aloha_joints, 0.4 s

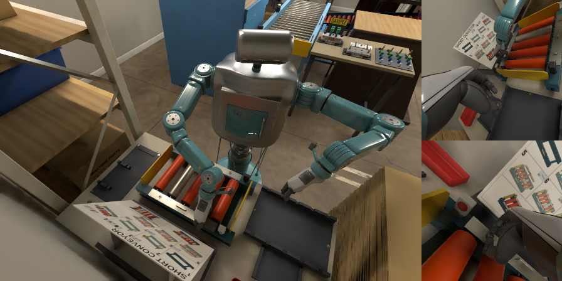R joints 84 12 -96 71 42 -69 82, 623 -56 73, 2 0 -100, 99 -17 2, 2, tips 18 34 106, 18 58 108, 7 45 71. L joints 102 68 -87 114 93 -58 2, 479 240 247, 0 -1 -100, -71 70 -1, 20, tips 15 -29 125, 21 -64 125, 4 -64 125. Torso joints 306. Base. Camera 897 58 941, -62 -20 -76, -31 95 1
[1.774, 1.184, -1.518, 1.998, 1.627, -1.019, 0.043, 0.21, 0.015, -0.029, 0.125, 0.021, -0.064, 0.125, 0.004, -0.064, 0.125, 1.468, 0.212, -1.667, 1.247, 0.729, -1.202, 1.432, 0.03, 0.018, 0.034, 0.106, 0.018, 0.058, 0.108, 0.007, 0.045, 0.071, 0.306, 0.000, 0.000, 0.000]

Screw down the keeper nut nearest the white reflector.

[1.774, 1.184, -1.518, 1.998, 1.626, -1.019, 0.043, 0.21, 0.015, -0.029, 0.124, 0.021, -0.064, 0.125, 0.004, -0.064, 0.125, 1.468, 0.211, -1.667, 1.246, 0.730, -1.202, 1.432, 0.06, 0.010, 0.033, 0.105, 0.026, 0.061, 0.107, 0.007, 0.045, 0.071, 0.306, 0.000, 0.000, 0.000]
